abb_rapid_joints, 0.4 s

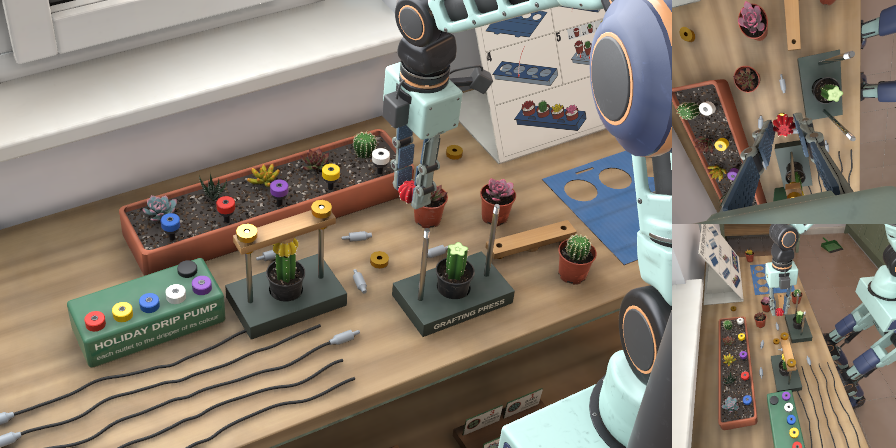R joints 14 24 22 105 -11 52 -79, 503 38 157, 2 1 -100, -100 -5 -2, 34. Torso joints 291. Base. Camera -477 704 1183, 64 -36 -68, -47 -88 2
MoveAbsJ [13.6,24.2,22.2,104.9,-10.9,51.8,-79.5], vmax, fine, tool0;
g_MoveTo 34.0;
Set_torso [290.6];
Set_base [0.0,0.0,0.0];

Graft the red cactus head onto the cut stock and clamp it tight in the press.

MoveAbsJ [17.8,13.2,22.3,121.1,-6.7,46.2,-80.0], vmax, fine, tool0;
g_MoveTo 32.4;
Set_base [-0.1,0.0,0.0];
